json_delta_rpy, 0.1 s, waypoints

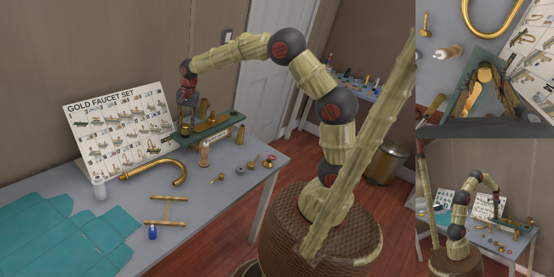R 675 117 159, 1 0 -100, 84 54 1, 39. Base. Camera -115 774 818, 57 -59 -57, -67 -74 9

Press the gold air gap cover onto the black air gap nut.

{"arm": {"position": {"x": 1.0, "y": -0.8, "z": -1.6}, "rotation": {"roll": 0.2, "pitch": 0.2, "yaw": 0.0}, "grip": 0.23}, "base": {"forward": 0.1, "left": -0.6, "turn_left": 0.0}}
